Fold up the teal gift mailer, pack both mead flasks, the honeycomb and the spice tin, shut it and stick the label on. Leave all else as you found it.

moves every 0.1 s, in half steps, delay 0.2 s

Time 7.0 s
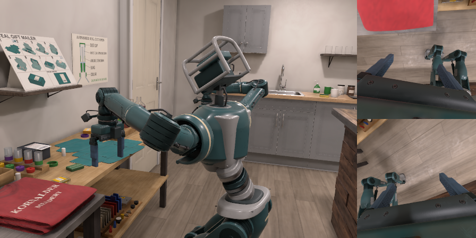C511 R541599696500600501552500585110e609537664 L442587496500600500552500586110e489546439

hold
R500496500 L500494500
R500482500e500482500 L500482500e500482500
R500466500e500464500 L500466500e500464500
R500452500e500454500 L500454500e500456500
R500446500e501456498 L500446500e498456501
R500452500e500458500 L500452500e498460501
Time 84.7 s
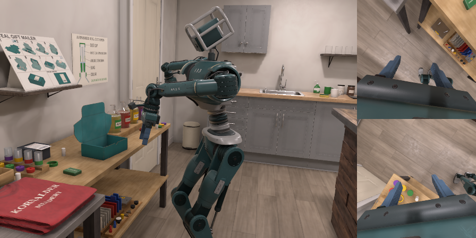C511 R485570844534591523556500417074e534511800 L471588561479598493470500595076e551524539

B482459574
B482460574
B483461572
B483461571
B483462568
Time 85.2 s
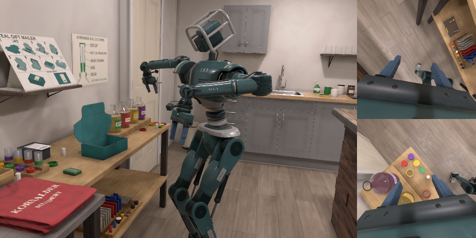C511 R442570843526591531577500436074e501511815 L506588568482598488445500583076e590524569

B483464566
B484466562
B485468559
B486470556
B487472552
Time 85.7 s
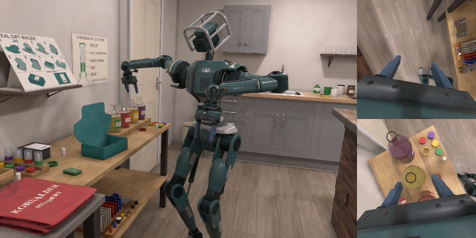C511 R405570834518591537590500456074e469511820 L534588582486598484426500567076e615524603

B487474548
B488476544
B490479539
B491482534
B492484529
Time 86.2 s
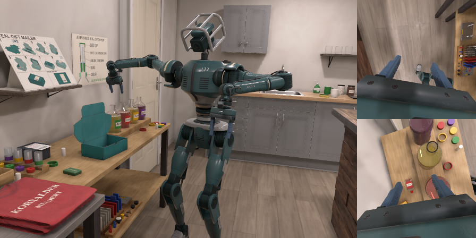C511 R381570821511591539596500473074e446511819 L552588596489598482415500553076e628524631

B493487524
B495490518
B497493513
B498496508
hold
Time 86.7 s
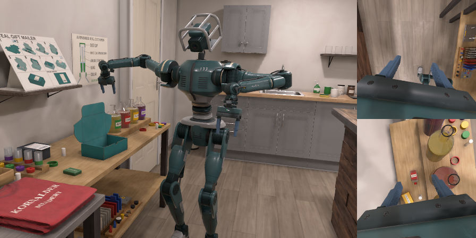C511 R370570813508591540598500481074e436511817 L560588603490598481411500546076e632524644

hold
hold
hold
hold
R494530509500502500500
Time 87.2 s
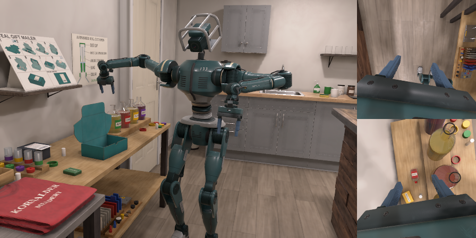C511 R370570813508591540598500481074e435511817 L560588604490598481411500546076e632524645

R487564517500504500500
R481588524500506500500
R479596525500506500500
R481600524500506500500
R484600521499506502500
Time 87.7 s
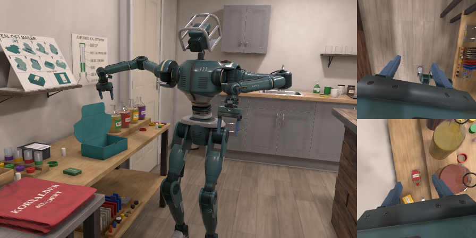C511 R365590818510591540597500477074e430516814 L560588604490598481411500546076e632524645

R488596515499504502500
R494592509
R497590503
R500588500e469534471
R500580500
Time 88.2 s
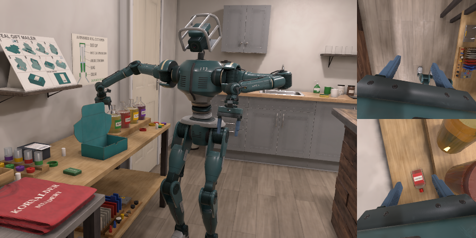C511 R363613821511591539597500474074e421524806 L560588604490598481411500546076e632524645

R500566500
R500536500
R500510500
hold
hold
